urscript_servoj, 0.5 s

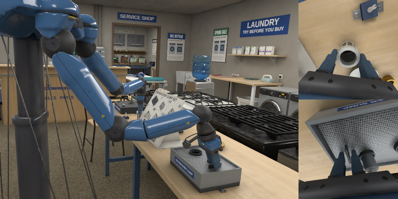R joints 1 28 80 7 -88 -18, 676 -202 86, 35 12 -93, -30 95 1, 19. L joints 58 42 56 0 -98 -67, 390 717 73, -1 0 -100, 15 99 0, 58. Torso joints 728. Base. Camera 354 -1094 510, 5 98 -19, 100 -5 4
servoj([0.0248, 0.4952, 1.3897, 0.1284, -1.5301, -0.3106]) # right
rq_move(202) # right
servoj([1.0153, 0.7347, 0.9792, -0.0055, -1.7191, -1.1689]) # left
rq_move(98) # left
set_torso([0.728])
set_base([0.000, 0.000, 0.0000])

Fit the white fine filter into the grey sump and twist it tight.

servoj([0.0365, 0.5251, 1.4651, 0.1153, -1.6272, -0.2977]) # right
servoj([1.0156, 0.6732, 1.2368, -0.0046, -1.7996, -1.1444]) # left
rq_move(117) # left
set_base([0.000, 0.000, 0.0001])
